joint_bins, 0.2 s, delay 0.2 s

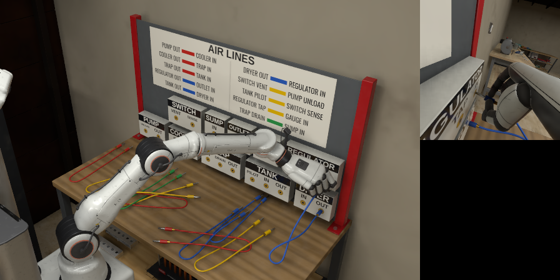R joints 25 44 61 -70 52 90, 792 -483 204, 40 -25 -88, -4 -97 26, 0, tips 25 51 154, 26 79 156, 9 64 89, -14 61 79, -31 59 72. Torso joints 438. Base. Camera -509 -989 1251, 66 53 -53, 62 -78 0

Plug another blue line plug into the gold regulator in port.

130 123 136 131 118 128 0 128 126 130 128 130 130 128 128 128 128 128 128 128 128 128 128 128 128 128
